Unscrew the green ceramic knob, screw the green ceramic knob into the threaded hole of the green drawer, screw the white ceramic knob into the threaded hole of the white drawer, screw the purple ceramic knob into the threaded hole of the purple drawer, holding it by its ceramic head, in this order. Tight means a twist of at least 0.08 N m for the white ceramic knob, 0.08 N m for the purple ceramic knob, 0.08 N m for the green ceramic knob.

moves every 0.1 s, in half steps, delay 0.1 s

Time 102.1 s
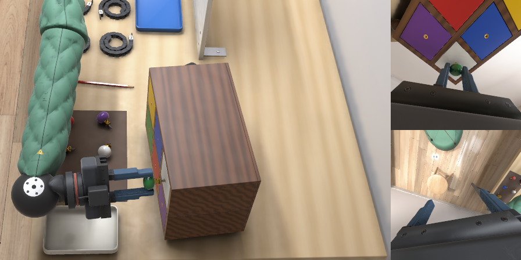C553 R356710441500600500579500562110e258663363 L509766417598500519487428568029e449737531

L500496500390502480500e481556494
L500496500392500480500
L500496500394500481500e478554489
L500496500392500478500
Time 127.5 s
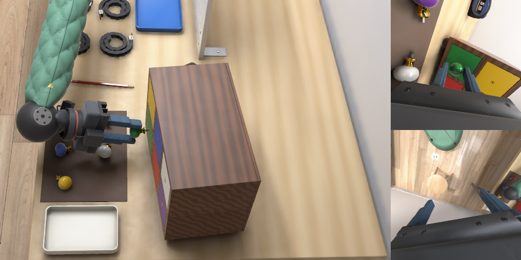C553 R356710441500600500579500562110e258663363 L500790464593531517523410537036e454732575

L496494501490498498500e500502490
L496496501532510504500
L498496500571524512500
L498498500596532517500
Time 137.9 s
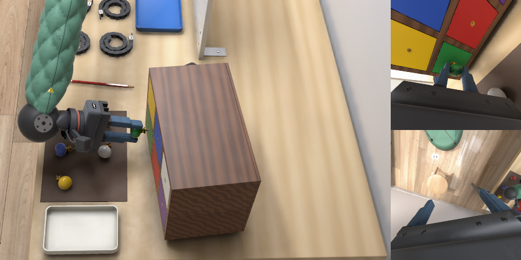C553 R356710441500600500579500562110e258663363 L501790465594530517472595484028e458694554

L496496499604534521500
L496496499565522511500
L496496499526508503500
L496496499504502501500
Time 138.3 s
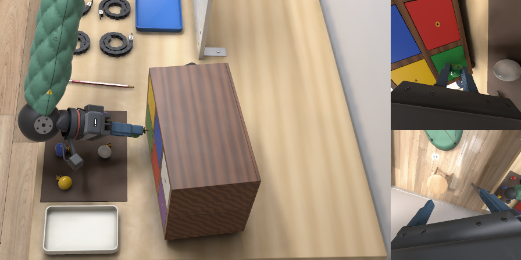C553 R356710441500600500579500562110e258663363 L501790465593531517465582545028e456683545

hold
L496496499492498498508
L496496499453484491500
L496496499411470484500e509556526
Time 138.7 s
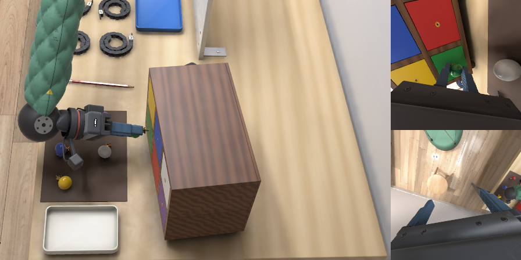C553 R356710441500600500579500562110e258663363 L500790464593531517465588532034e456685547

L498496500392466480500
L498496502388464478500
L497496504388462478500
Re506510499 L498496502390464480500e502560523
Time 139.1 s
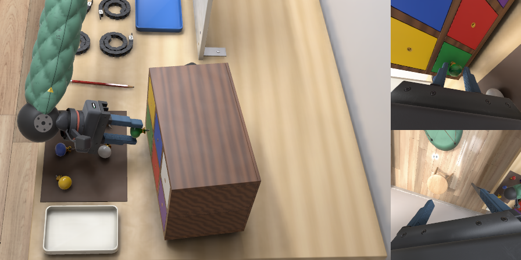C553 R356710441500600500579500562110e258663363 L500790464593531517481584449036e458698557

L498496500390464478500
L498496500388464478500
L498496500390464480500e498554520
L498496502390464480500
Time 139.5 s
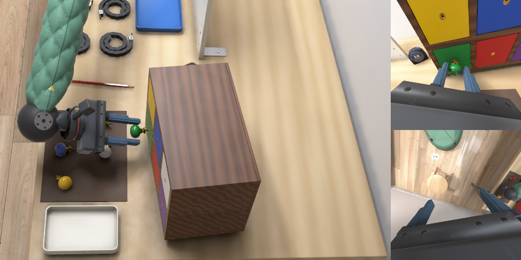C553 R356710441500600500579500562110e258663363 L500790464593532517511521403036e458709564

L496496499388462478500
L498498502388462478500e494554509
L498496502390464478500
L498496502388464478500
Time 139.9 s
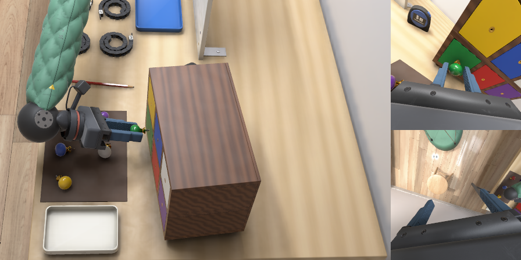C553 R356710441500600500579500562110e258663363 L501790464593531517532450420036e457716568

L496496499390464480500e492546509
L498496500388464480500
L498496500390464478500
L498498502392464478500e489548502
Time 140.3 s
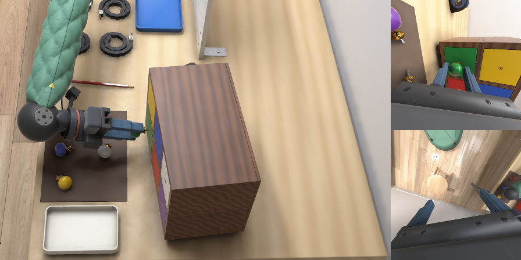C553 R356710441500600500579500562110e258663363 L500790464593531517531405502036e455728574

L496496501414470483500
L496494499443482489489
L498496500488498498500
L498496502531510506500
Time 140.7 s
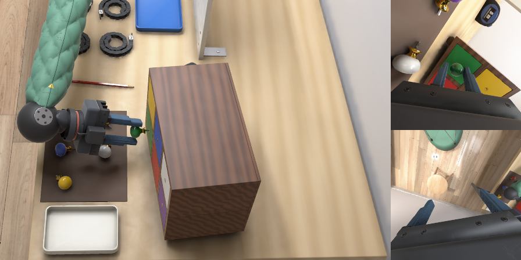C553 R356710441500600500579500562110e258663363 L500790464594531517521413544028e454733575

L498498502571524512500e508474479
L498496500596532517500
L498496500610536520500
L498496500610536520500e509462467
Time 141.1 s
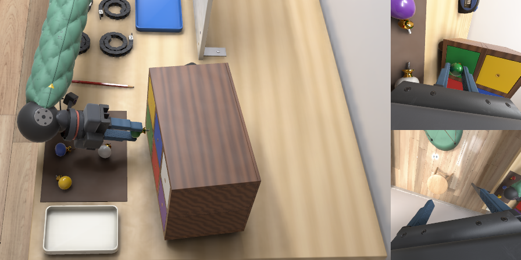C553 R356710441500600500579500562110e258663363 L500790464594531517533406490028e455728573

L498496500612538520500
L498496500610538520500e507460465
L498494500614538521500
L498494500610538520500
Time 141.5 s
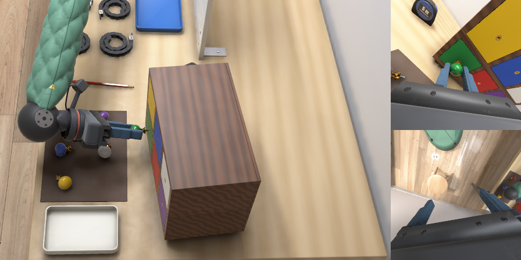C553 R356710441500600500579500562110e258663363 L500790464593532518530461413029e457716568

L498494500613538518500e505456464
L498494500609538518500
L498494498612538520500e503452456
L498494498612538520500
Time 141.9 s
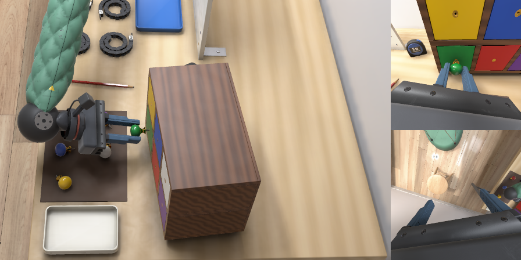C553 R356710441500600500579500562110e258663363 L500790465593531518503543410029e458706562

Re506508499 L498494498612538520500e500450451
L498496498612540522500
L498496498610538522500e495446444
L498496498612538520500
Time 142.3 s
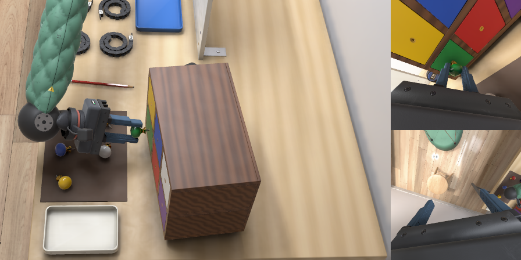C553 R356710441500600500579500562110e258663363 L501790465594531517475592472028e458694554

L496496497614538521500
L496496497596532517510
L496496497520506504508
L496496499437480489500
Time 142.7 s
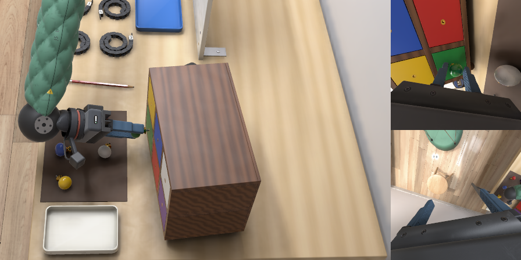C553 R356710441500600500579500562110e258663363 L501790464593531518465589531038e456685547

L497498504396466481500e509562536
L499496504386464477500
L498494500388464478500
Re506510499 L496496499386462479500e503564525
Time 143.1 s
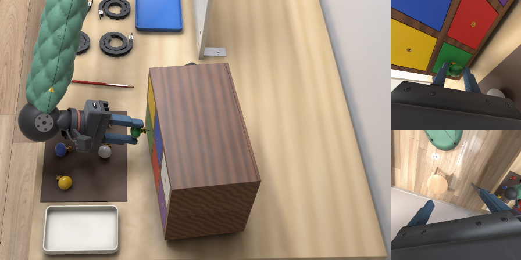C553 R356710441500600500579500562110e258663363 L501790464593531517481585450036e458698557

L496496499388462480500
L498496500388462478500
L498498500388464478500e497558514
L498496502388464478500
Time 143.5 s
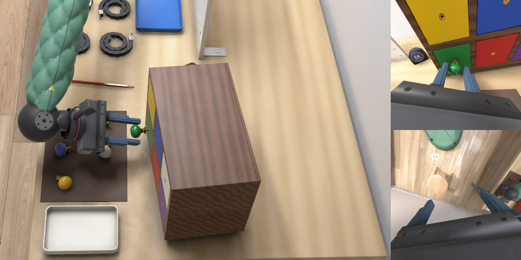C553 R356710441500600500579500562110e258663363 L501790464593531517511520403036e458709564

L498496502388464478500
L496496501390464480500e494554509
L498496500390464480500
L498494500390464478500e493548505
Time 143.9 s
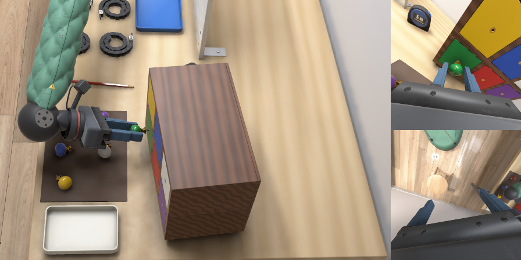C553 R356710441500600500579500562110e258663363 L501790464593531517533442426036e457719570

L496498501388462478500
L496496499390464480500
L498496502388464480500e491546506
L498496502394464479500
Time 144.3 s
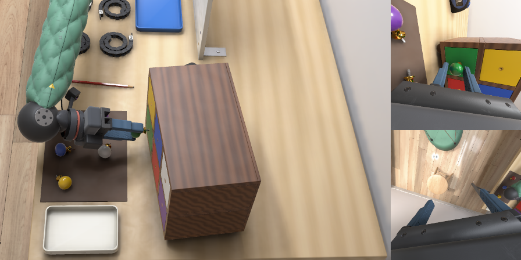C553 R356710441500600500579500562110e258663363 L500790464593531517533406492036e455727573

L498496500414472483500
L496498499445482489489
L498494502488496498500
L498496502531510506500e504490482
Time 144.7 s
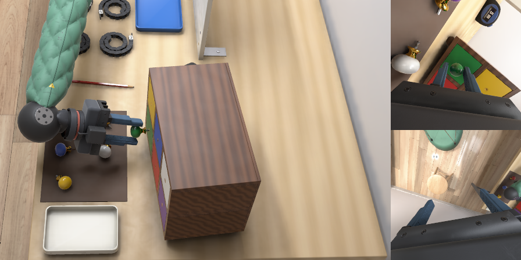C553 R356710441500600500579500562110e258663363 L500790464593531517520414546030e453733575

L498498500571524512500
L498498500600534518500e510466471
L498496500612538520500
L498496500612538520500e510456469
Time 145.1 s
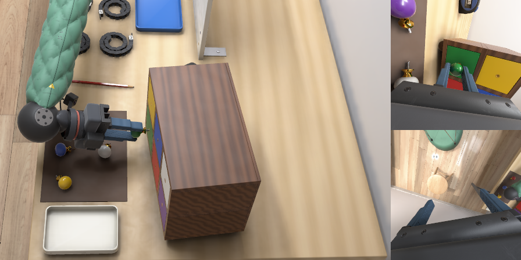C553 R356710441500600500579500562110e258663363 L501790464594531517534409478028e455726572

L498496500610536520500
L498496500612538520500
L498494500612538520500e507458467
L496494499612538520500
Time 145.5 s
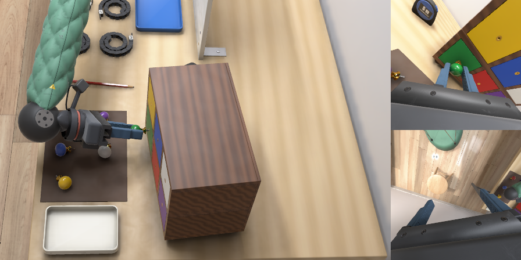C553 R356710441500600500579500562110e258663363 L501790464593532517529461413029e457716568

L496494499613538518500
L498494500610540520500e504456462
L500494498610538520500
L498494498612538520500
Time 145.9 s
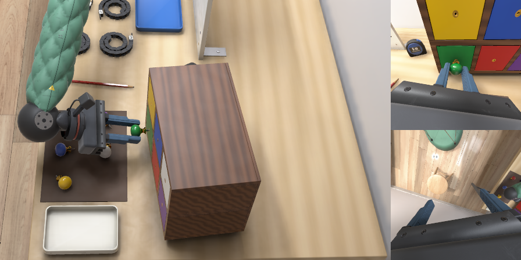C553 R356710441500600500579500562110e258663363 L500790465593531518503543410029e458706562

Re506508499 L498494498612538520500e500452451
L498496498612538522500
L498496498612538522500e495448442
L498496498610538520500
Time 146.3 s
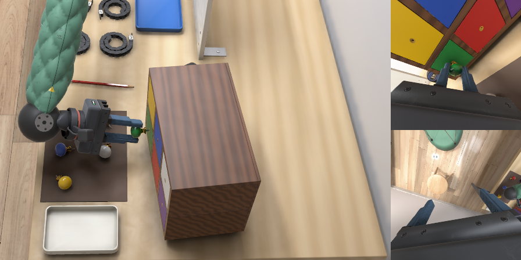C553 R356710441500600500579500562110e258663363 L501790465593531518474593473028e458694554

L498496498610538520500
L496496497604536519500e487448434
L496496497565522513500
L496496497525508505500
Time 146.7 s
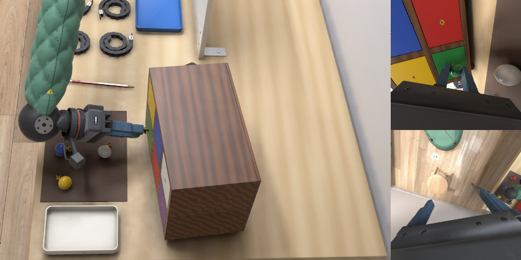C553 R356710441500600500579500562110e258663363 L501790465593531517465583543028e456683545

L498496500504502501500
hold
L496496499490498498508
L496496497453486491500
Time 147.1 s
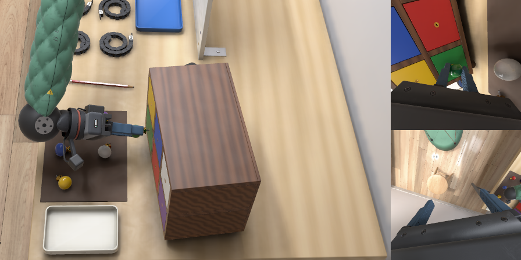C553 R356710441500600500579500562110e258663363 L501790464593531517464583544029e456683545

L496496497412472482500
L498498502392464480500
L499496504386462479500e507564534
L498496502386462477500
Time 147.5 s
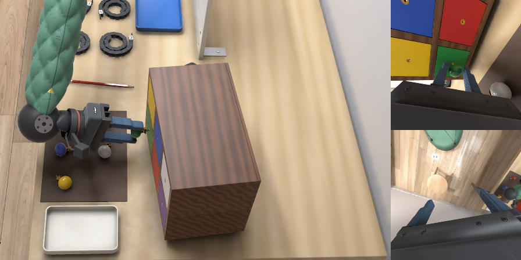C553 R356710441500600500579500562110e258663363 L501790464593532517472594480036e457692552

L496496499390464478500
L496498501388464478500
L498494502386464477500e499556524
L498496500390464478500
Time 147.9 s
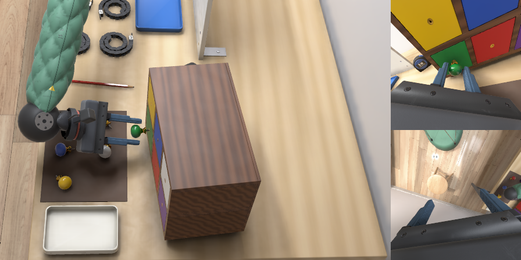C553 R356710441500600500579500562110e258663363 L501790464593531517503540408036e458706563

L498496500390464480500
L498496502388464480500e495554515
L496496501386462479500
L496496499390464478500e493550503
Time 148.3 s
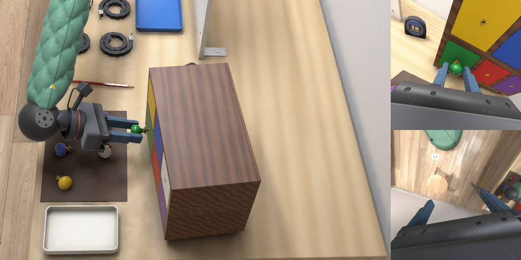C553 R356710441500600500579500562110e258663363 L501790464593531517527468409036e457714568

L498498500390464478500
L498496500390464480500
L496496501390464480500e491548504
L496496501388462478500
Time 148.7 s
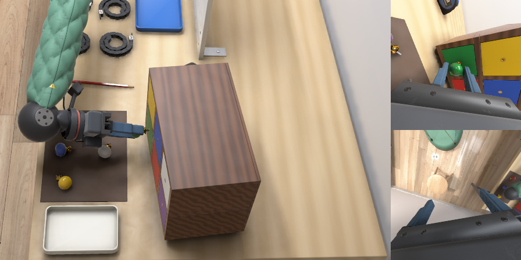C553 R356710441500600500579500562110e258663363 L501790464593531517534408481036e455726573

L498496502392464478500
L498498502415472485500e492536498
L498496500447482489490
L498494500488496498500
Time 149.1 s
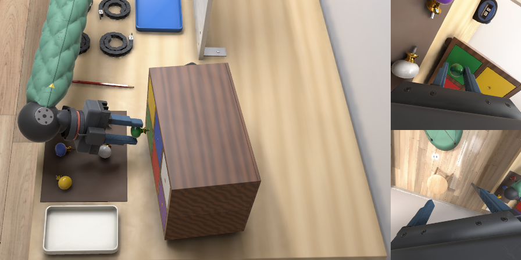C553 R356710441500600500579500562110e258663363 L501790464593531518520413545036e454733575

L496496499531512506500
L496498499571524512500
L496498499598534518500e509466473
L498498500612538520497
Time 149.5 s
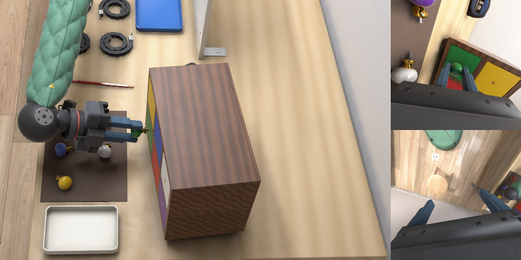C553 R356710441500600500579500562110e258663363 L501790464594531517529405511028e454731574

L498498500612536520500
L498496500614538521500e509460467
L498496500610538520500
L498496500612538520500e507456465
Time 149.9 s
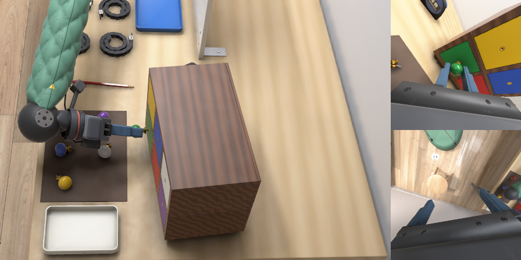C553 R356710441500600500579500562110e258663363 L501790464593531517533443424029e457719570

L498494500612538520500
L498494500612538520500
L498494500613540518500e504454460
L498494498611538518500
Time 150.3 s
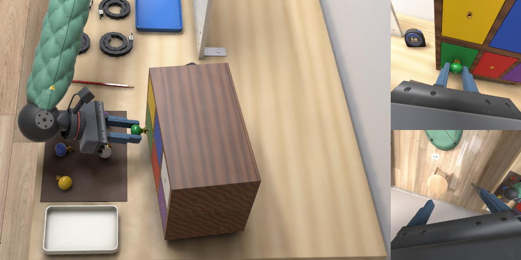C553 R356710441500600500579500562110e258663363 L500791465593531517511523403029e458709564

L498494498612538520500
Re506510499 L498494498612538522500e500450451
L499494496612538520500
L499496496612538520500
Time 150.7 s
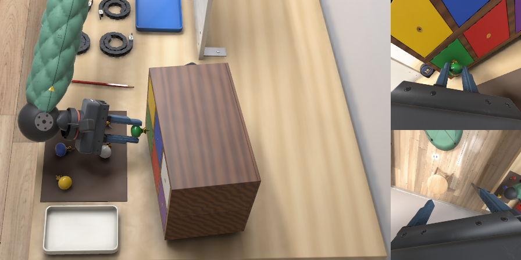C553 R356710441500600500579500562110e258663363 L501790465593531518481586452028e458698557

L499496496612538522500e492444437
L498498498610538522500
L498498498596534519508
L498498498522508504500
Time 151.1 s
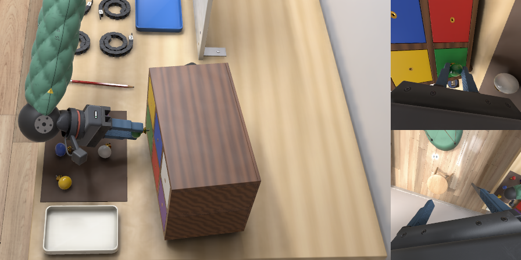C553 R356710441500600500579500562110e258663363 L501790464593531517465588532028e456685547

L496496499439480488500
L498496500396466481500
L499496504386464479500e507564536
L498494502388464478500
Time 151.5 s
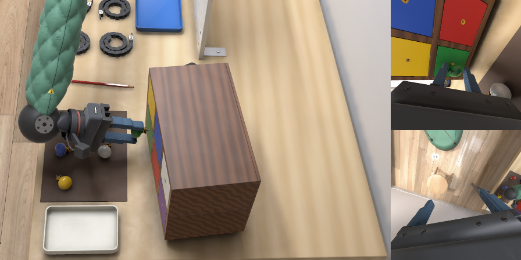C553 R357710441500600500579500562110e258663363 L501790464593532517474592470036e458695555

L494494499388464478500
L496496499390464478500
L498498502390464478500e498558518
L498498500388462480500
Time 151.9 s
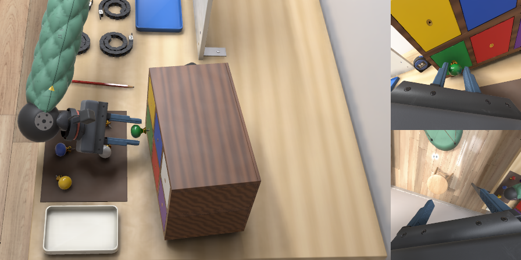C553 R356710441500600500579500562110e258663363 L501790464593531517503540409036e458707563

L498496502388462480500
L498496502388464478500e495552513
L498496500388464478500
L498496500390464478500
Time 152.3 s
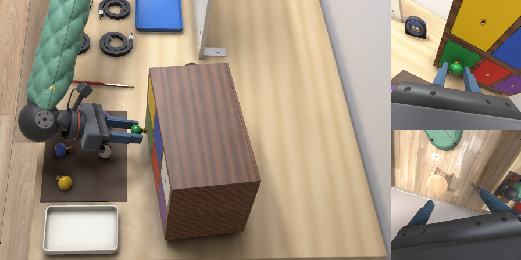C553 R356710441500600500579500562110e258663363 L501790464593531517530459414036e457717568

L496496501388464478500e493548507
L496496501388464480500
L496496499390464480500
L498498502390462480500e491548506
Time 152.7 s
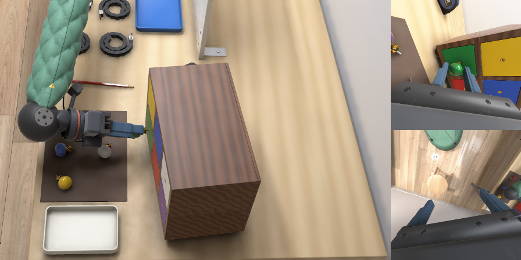C553 R356710441500600500579500562110e258663363 L501790464593531517534408482036e455727573

L498496502394464479500
L498494500416472483500
L498496500445482489489
L498496500488498498500
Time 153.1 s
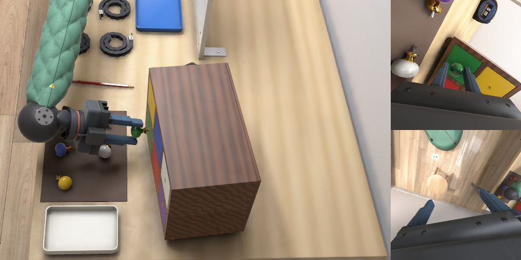C553 R356710441500600500579500562110e258663363 L501790464593531518521413545036e453734575

L496496501530510504500e504490482
L496496499571524512500
L496498499600534518500
L496498499610538520500e510462469
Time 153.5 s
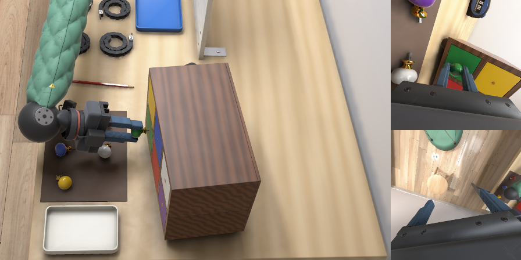C553 R356710441500600500579500562110e258663363 L501790464594531517529405511028e454731574

L496496499612536520500
L496496499614538521500
L498496500614538523500e508456469
L498496500614538521500
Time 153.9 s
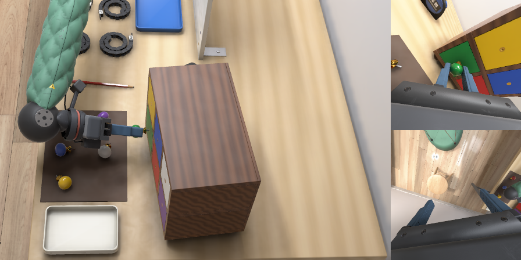C553 R356710441500600500579500562110e258663363 L501790464593531517533444424028e457719570

L496496499610536520500
L498494500610538520500e504460458
L500494500614540521500
L500494498612540520500e503452456
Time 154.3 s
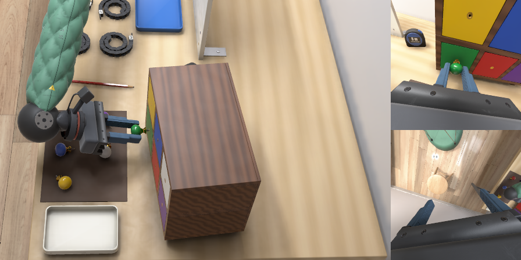C553 R356710441500600500579500562110e258663363 L501790465593531518511523403029e458709565

L498496498612538520500
L498496498612538520500
Re506508499 L498496498612538520500e498448449
L498496498612538522500
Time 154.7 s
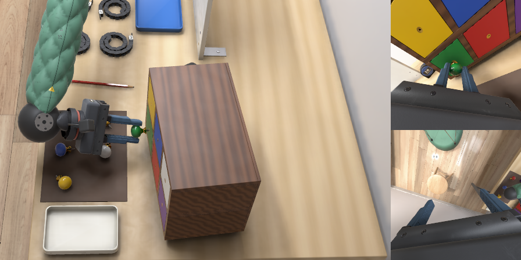C553 R356710441500600500579500562110e258663363 L501790465594530518481586453028e458698557

L498496498610538522500
L498496498612538522500e490446437
L498496498604536519500
L498496498567524511500
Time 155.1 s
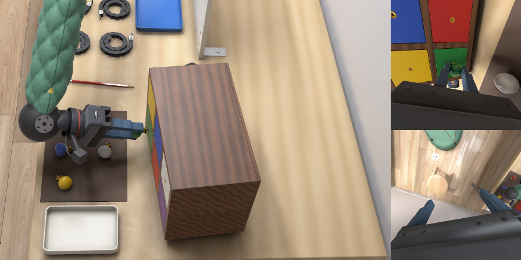C553 R356710441500600500579500562110e258663363 L501790465593531517465587533028e456685547

L498496498527510505500
L498496500
hold
L498496500490498498508
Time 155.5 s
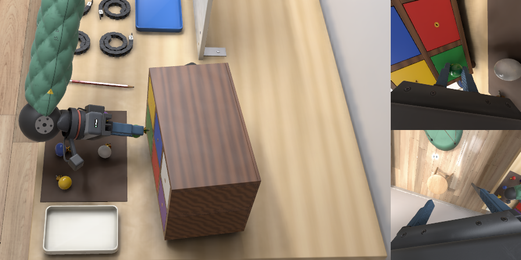C553 R356710441500600500579500562110e258663363 L501790465593531517464582545028e456683546

L496496499453484491500
L496496497412470482500
L498498502392464480500e508564530
L500496502388464480500
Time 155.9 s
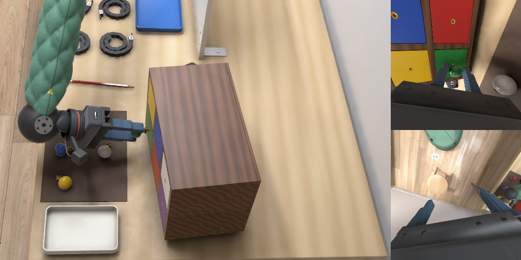C553 R356710441500600500579500562110e258663363 L501790464593532518470595491036e457692552

L498494502388464478500
L498496502388464478500
L498496500388464478500e500562520
L498496502388462478500
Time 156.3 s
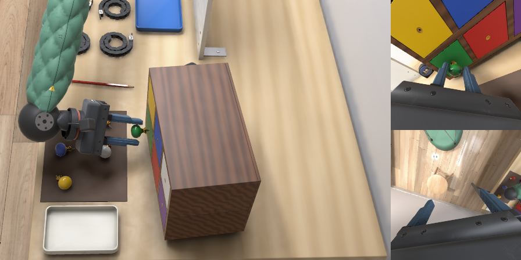C553 R356710441500600500579500562110e258663363 L501790464593531517496557418036e458704562

L496496499390464480500
L498498502388464480500e497550516
L498496502388464478500
L496496499388462478500
